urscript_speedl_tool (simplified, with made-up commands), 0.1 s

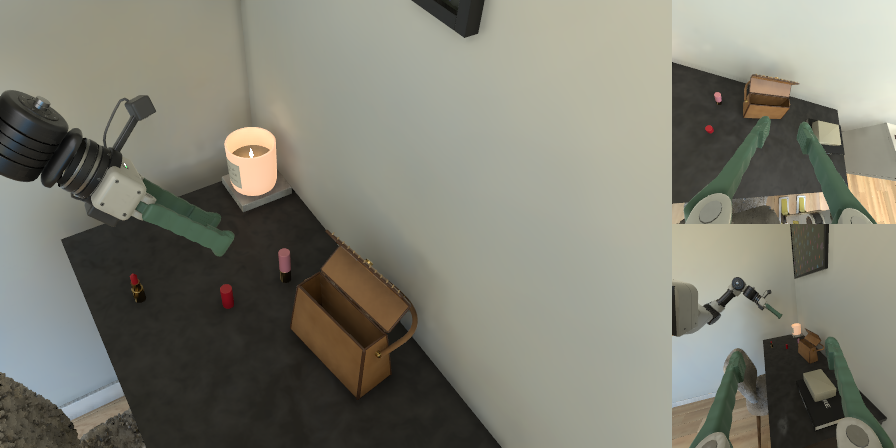R 103 515 -24, -34 7 94, 94 -4 34, 124. L -150 600 565, 72 69 10, 43 -31 -85, 44. Camera 959, 1 72 70, 100 -2 0

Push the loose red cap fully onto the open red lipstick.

right: speedl(in_tool([0.000, 0.000, 0.000, 0.00, 0.00, 0.00]), a=5)
right: rq_move(0)
left: speedl(in_tool([-0.075, -0.220, 0.153, 0.67, -0.45, -0.54]), a=5)
left: rq_move(165)
